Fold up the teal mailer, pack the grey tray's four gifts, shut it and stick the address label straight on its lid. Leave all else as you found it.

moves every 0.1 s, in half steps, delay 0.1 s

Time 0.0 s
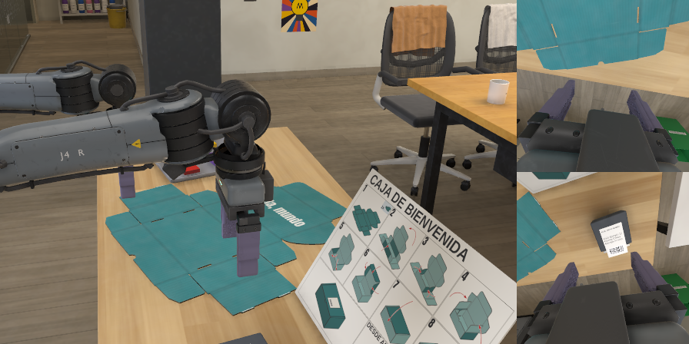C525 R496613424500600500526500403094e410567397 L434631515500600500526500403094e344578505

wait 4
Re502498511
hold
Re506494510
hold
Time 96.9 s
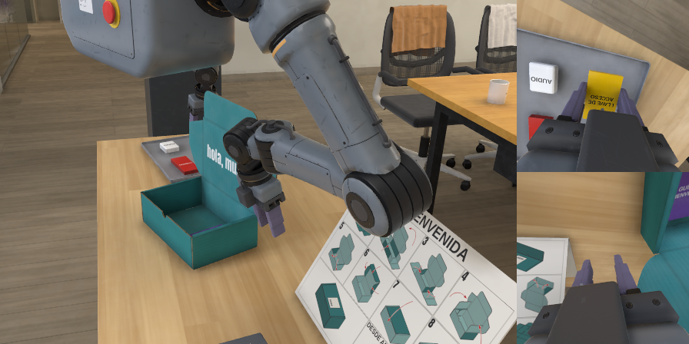C525 R511648503525596516447500585040e546585421 L456664689488597521587500549054e425568614

L500500500
hold
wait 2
L477466486500508500500
L452434468500516500500e390490499
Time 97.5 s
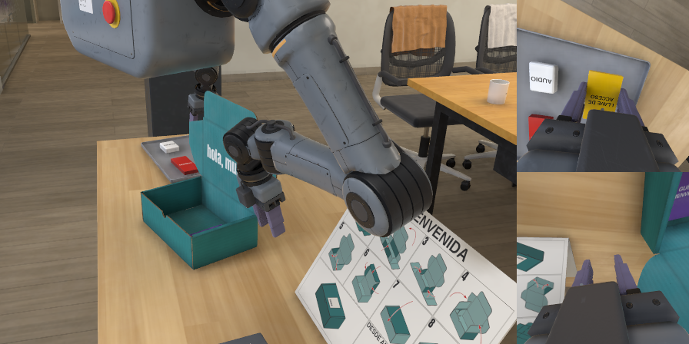C525 R511648504525596516447500585040e546585421 L456664689488597521587500549054e425568614

L434420456500520500500e374476497
L433414445497522499500e377468491
L437414435497524499500e380454487
L436420429498526501500e381432486
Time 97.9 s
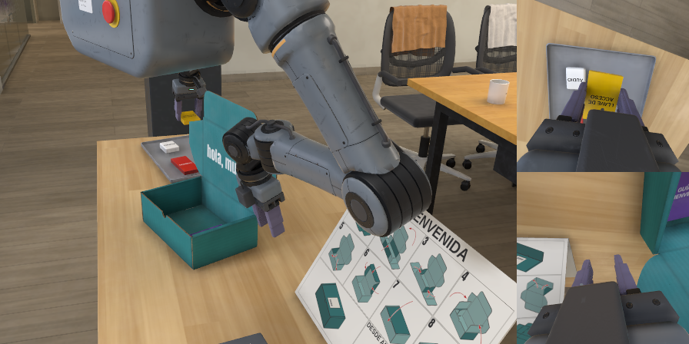C525 R510648504525596516447500585040e546585421 L444647680492597523593499536054e398564612

L445432433498524501500e398410494
L464454445498520501500e428400504
L477470455498516501500e455398511
L479474459499514498500e469380514
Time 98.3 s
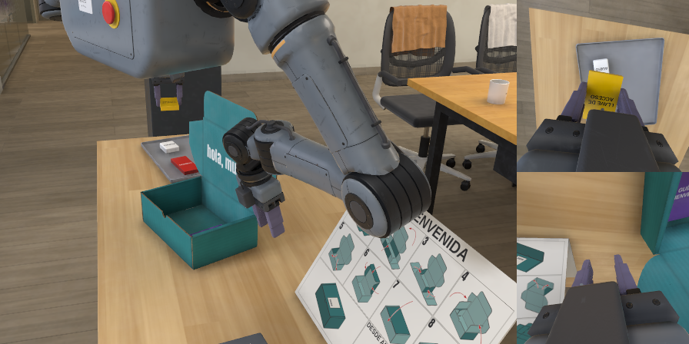C525 R510649503525596516447500585040e546585420 L432633666495597524598500520054e377546611

L481474460499514498500
Re499500498 L483476449499518498500e524332528
L482476429497524499500
L475474417498526501500
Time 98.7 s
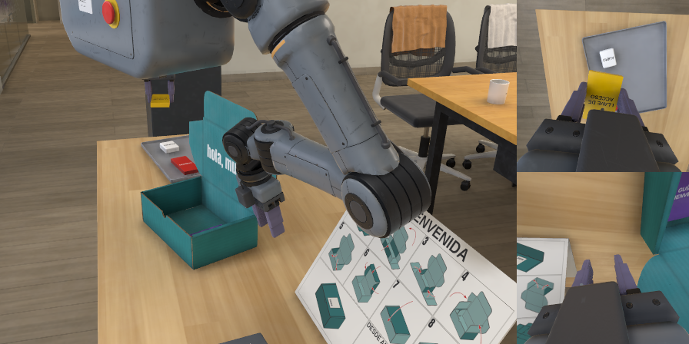C525 R510648504525596516447500585040e546585420 L428628656498597525600500507054e375516615

L476482400500530500500
L486490384499534498500
L498500374499536498500
L510512374500536500500
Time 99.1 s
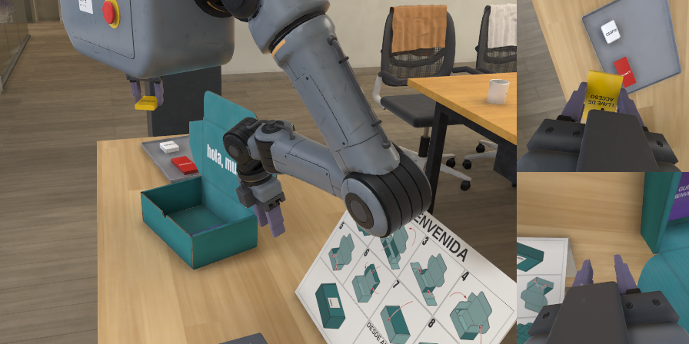C525 R510648504525596516447500585040e546585420 L424624634504597524599500484054e380493613

L523522376500536500500
L532530380500536500500
L541536383498534501500
L549540388498532501500
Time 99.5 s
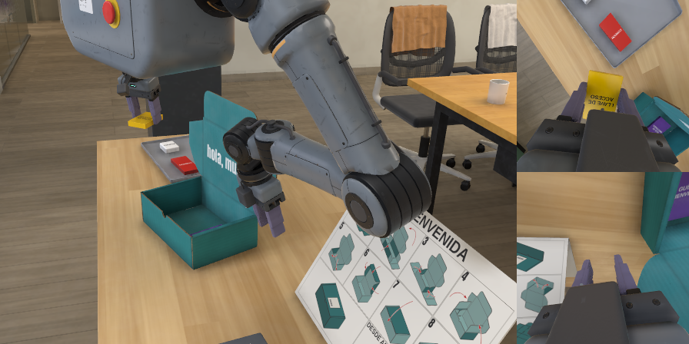C525 R510648504525596516447500585040e546585420 L429628606510597522591500457054e377500614

L556544391500532500500
L562544394499532498500
L568544400499530498500
L574546403500530500500
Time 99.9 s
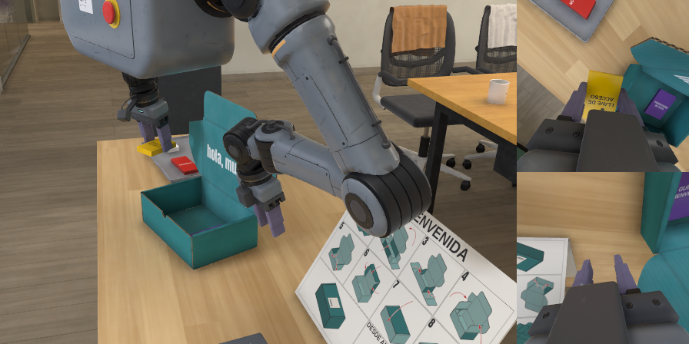C525 R510648503525596516447500585040e546585420 L441637582515597518577500436054e370534610

L579544407500530500500
L583542410500528500500
L561528439500520500500e538578470
L528510476e518528491
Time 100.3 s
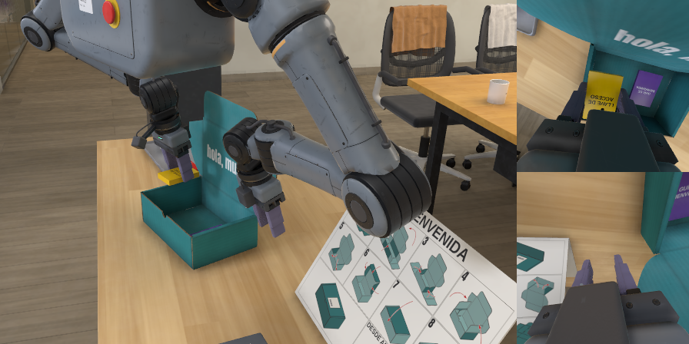C525 R510648503525596516447500585040e546585420 L458647561519597515561500421054e375567596

L502500499499502498500e501500502
Le498494504
hold
L500502500
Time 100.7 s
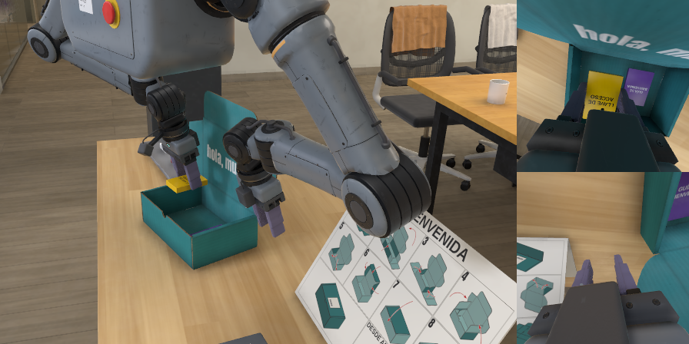C525 R510648504525596516447500585040e546585420 L461649558520597514558500418054e377570594

L500530500
L502566499e526510512
L503586501e528522499
L499592498500500500500e527528491
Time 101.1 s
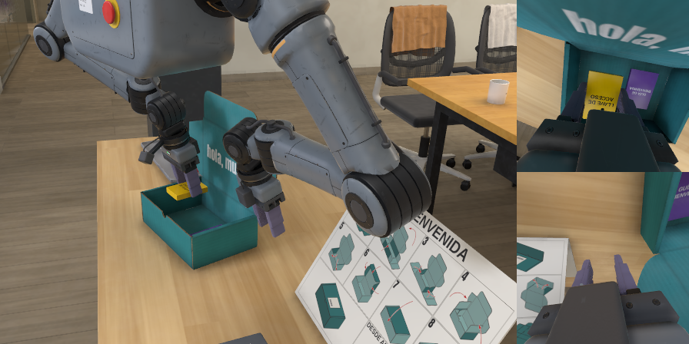C525 R510648504525595516447500585040e546585420 L462656558520597514558500418054e380571597

L501580502
L500554500
L499530498
hold
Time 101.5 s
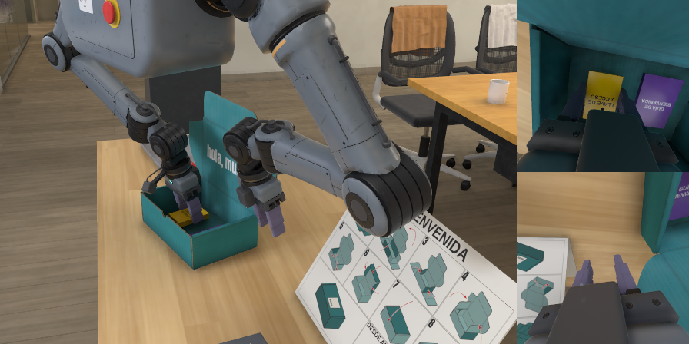C525 R511648503525595516447500585040e546585421 L462673558520597514558500418054e385576594

hold
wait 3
L500500500500500500512
hold
hold
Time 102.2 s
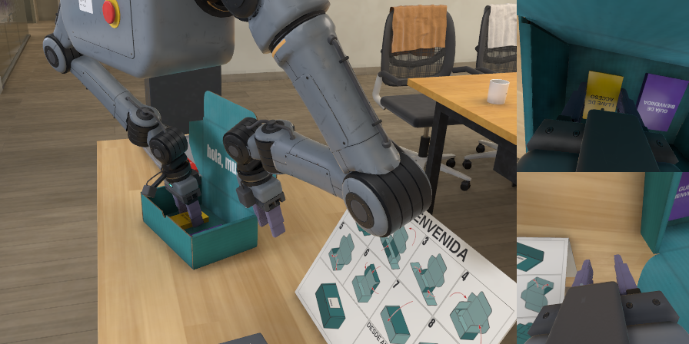C525 R511648504525596516447500585040e546585420 L462674558520597514558500418054e385577594

hold
hold
hold
L500494500
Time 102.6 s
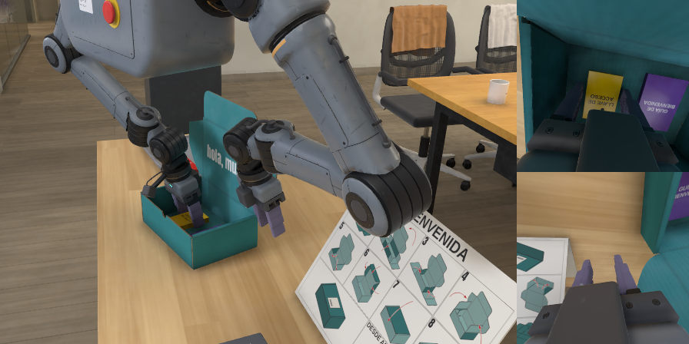C525 R511648504525596516447500585040e546585420 L462674558520597514558500418066e385577594

L500456500
L498414501
L499400503
L500402500500500500504
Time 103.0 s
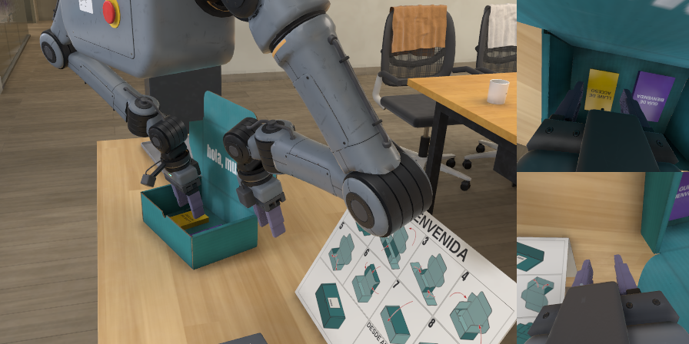C525 R511648503525596516447500585040e546585420 L462665558520597514558500418066e382573596

L478422525500486500500
L442452570500462500500
L424474602501450502500
L429486614501448502500
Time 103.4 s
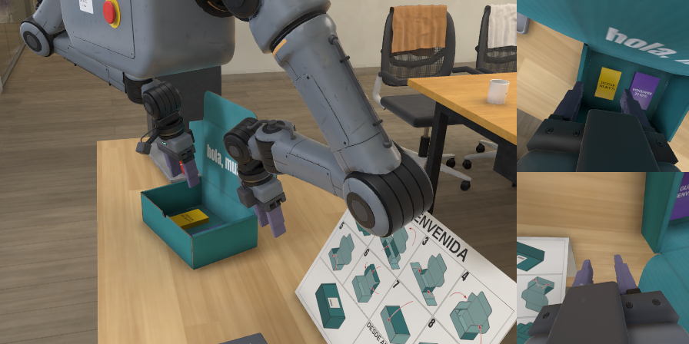C525 R511648503525596516447500585040e546585420 L456648565518597516568499427070e371564595

L441498618500450500500
L447508621500450500500
L456514623500450500500
L465518624500450500500
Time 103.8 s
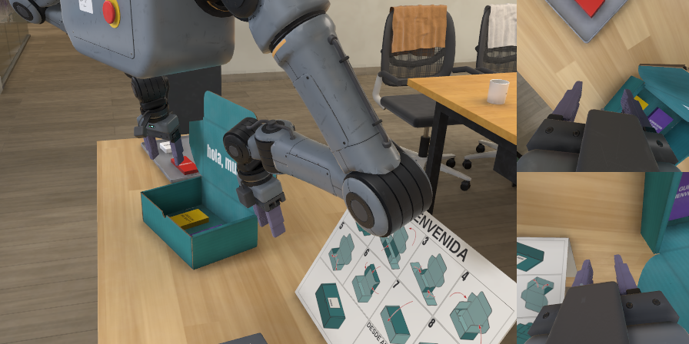C525 R510648504525596516447500585040e546585420 L442647591510597522591500458070e367546602

L475524625501450502500
L487530625501448502500
L501536621500444500500
L518540613500442500500
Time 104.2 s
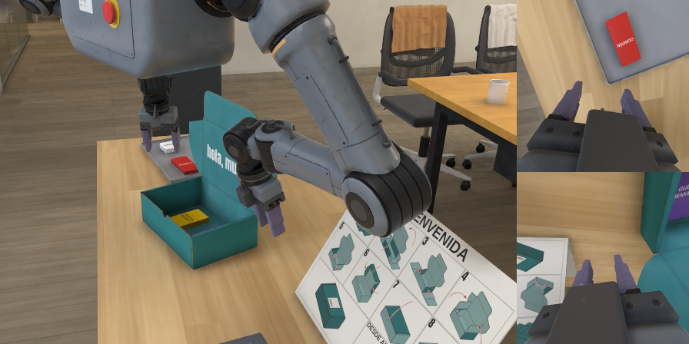C525 R510648504525595516447500585040e546585421 L436652619501597524600500496070e369546604

L539542595501440502500
L564542571501438502500
L559532539502456499500
L530514515503482501500
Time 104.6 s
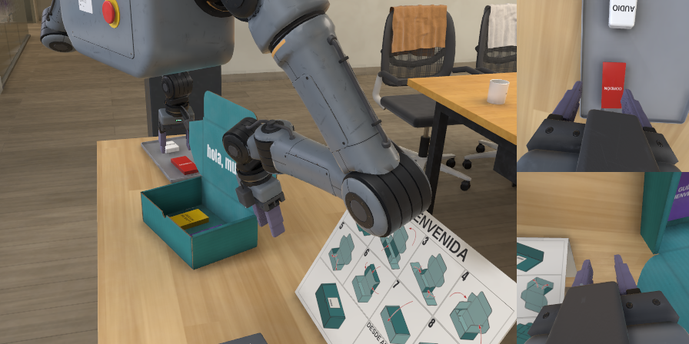C525 R510648504525595516447500585040e546585421 L443661640490597521591500542070e384569601

hold
hold
L502504499
L498526501e501514486
